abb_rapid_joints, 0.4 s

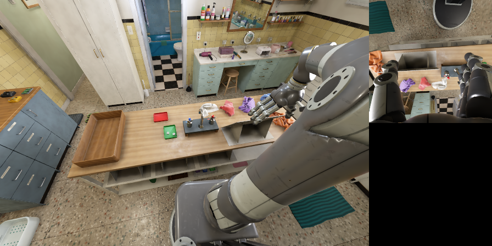R joints 75 8 36 101 -30 85 -152, 411 -315 463, 0 0 -100, 0 100 0, 152, tips 0 -92 176, 30 90 178, 0 90 178, -30 90 178. Torso joints 920. Base. Camera 16 151 925, 63 -4 -77, -7 -100 0
MoveAbsJ [74.7,8.3,36.1,101.4,-29.7,85.3,-152.0], vmax, fine, tool0;
g_MoveTo 152.3;
Set_thumb [0.0,-92.4,176.0];
Set_index [30.3,90.1,178.2];
Set_middle [0.0,90.1,178.2];
Set_ring [-30.3,90.1,178.2];
Set_torso [920.4];
Set_base [0.0,0.0,0.0];

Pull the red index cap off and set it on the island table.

MoveAbsJ [74.6,8.1,36.1,101.6,-29.7,85.3,-151.8], vmax, fine, tool0;
Set_base [7.3,0.7,11.1];
